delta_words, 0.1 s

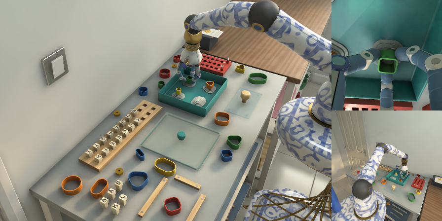R 116 829 1223, 0 100 0, -61 0 80, 25, tips 0 -19 147, 19 11 146, -18 10 147. Base. Camera 864, 1 64 77, 100 -2 0

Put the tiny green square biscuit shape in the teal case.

R down 1 away 1 close 3t500501500i499500500m501500500 B500500500
